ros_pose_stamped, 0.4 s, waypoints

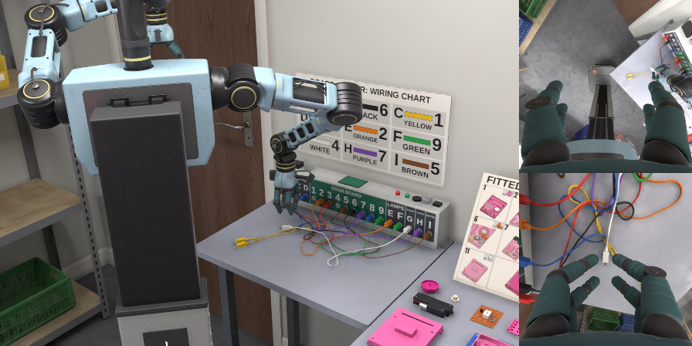R 325 -372 82, 0 0 -100, -88 48 0, 17, tips 18 -17 131, 19 17 131, -19 17 131, -19 -17 131. L 411 -31 530, 0 0 -100, 0 -100 0, 112, tips 19 66 131, 19 -66 131, -19 -66 131, -19 66 131. Base. Camera -1314 -152 936, 91 -8 -40, -11 -99 -5
right_pose: {position: {x: 0.3246, y: -0.3718, z: 0.0818}, orientation: {x: -0.512, y: 0.859, z: 0.000, w: 0.000}}
right_gripper: {position: 0.0171}
right_thumb: {thumb_x: 0.0185, thumb_y: -0.0167, thumb_z: 0.1311}
right_index: {index_x: 0.0186, index_y: 0.0166, index_z: 0.1311}
right_middle: {middle_x: -0.0186, middle_y: 0.0168, middle_z: 0.1311}
right_ring: {ring_x: -0.0186, ring_y: -0.0166, ring_z: 0.1311}
left_pose: {position: {x: 0.4106, y: -0.0315, z: 0.5302}, orientation: {x: -1.000, y: 0.000, z: 0.001, w: 0.001}}
left_gripper: {position: 0.1117}
left_thumb: {thumb_x: 0.0186, thumb_y: 0.0661, thumb_z: 0.1310}
left_index: {index_x: 0.0186, index_y: -0.0661, index_z: 0.1310}
left_middle: {middle_x: -0.0186, middle_y: -0.0661, middle_z: 0.1310}
left_ring: {ring_x: -0.0186, ring_y: 0.0661, ring_z: 0.1310}
base: {forward: 0.0000, left: 0.0000, turn_left: 0.000}

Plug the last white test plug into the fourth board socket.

right_pose: {position: {x: 0.3202, y: -0.3777, z: 0.0770}, orientation: {x: -0.496, y: 0.866, z: -0.035, w: -0.063}}
right_gripper: {position: 0.0173}
right_thumb: {thumb_x: 0.0184, thumb_y: -0.0165, thumb_z: 0.1312}
right_index: {index_x: 0.0186, index_y: 0.0169, index_z: 0.1313}
right_middle: {middle_x: -0.0186, middle_y: 0.0175, middle_z: 0.1310}
right_ring: {ring_x: -0.0186, ring_y: -0.0165, ring_z: 0.1312}
